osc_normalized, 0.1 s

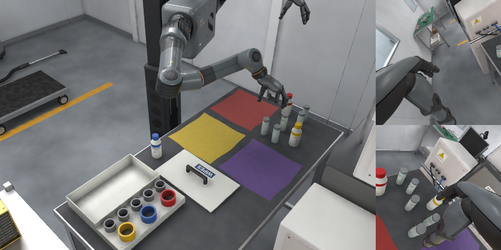R 515 -203 176, 2 1 -100, 100 1 2, 86, tips 17 -5 124, 28 97 125, 6 98 125, -13 40 67. L 478 267 359, -1 -1 -100, -100 0 1, 96, tips 17 13 122, 29 -106 123, 6 -107 125, -18 -107 121. Base. Camera 700 -1469 1039, -32 71 -63, 91 41 0

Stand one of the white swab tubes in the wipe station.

[-0.003, -0.005, -0.029, 0.000, 0.001, 0.018, -0.36, 0.000, 0.022, 0.002, -0.003, -0.031, 0.001, 0.000, -0.029, 0.000, 0.000, 0.000, 0.000, 0.000, 0.000, 0.000, 0.000, 0.000, 0.000, -1.00, 0.000, 0.000, 0.000, 0.000, 0.000, 0.000, 0.000, 0.000, 0.000, 0.000, 0.000, 0.000, 0.000, 0.000, 0.000]
